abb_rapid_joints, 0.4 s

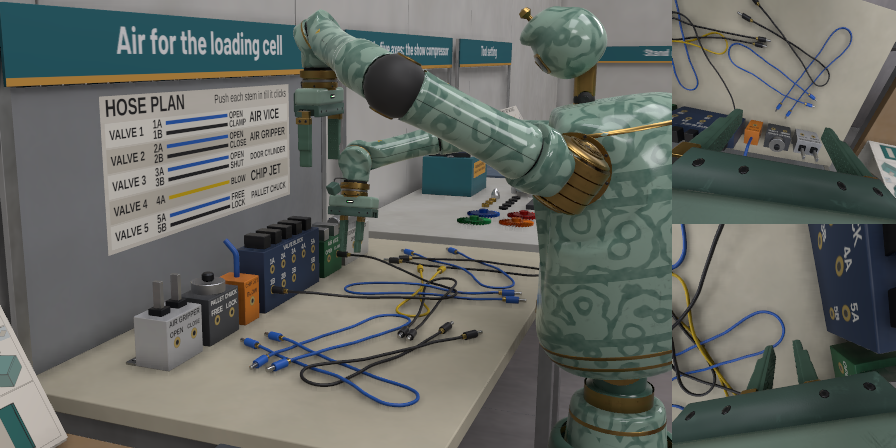R joints 103 27 -109 60 -92 84 -86, 631 -199 95, 0 21 -98, 100 -1 0, 25. L joints 133 37 -99 84 161 -129 94, 517 218 361, 0 0 -100, 0 100 0, 110. Torso joints 274. Base. Camera -88 1547 532, 39 -90 -20, -92 -40 0
T_ROB_R: MoveAbsJ [103.4,27.4,-108.7,59.6,-91.7,84.1,-86.3], vmax, fine, tool0;
T_ROB_R: g_MoveTo 25.3;
T_ROB_L: MoveAbsJ [132.9,36.9,-99.5,84.1,161.5,-129.2,94.5], vmax, fine, tool0;
T_ROB_L: g_MoveTo 110.0;
Set_torso [274.0];
Set_base [0.0,0.0,0.0];

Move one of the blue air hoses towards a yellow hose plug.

T_ROB_R: MoveAbsJ [97.2,23.1,-108.1,55.6,-92.1,78.8,-84.0], vmax, fine, tool0;
T_ROB_R: g_MoveTo 22.3;
Set_base [0.2,0.1,0.0];
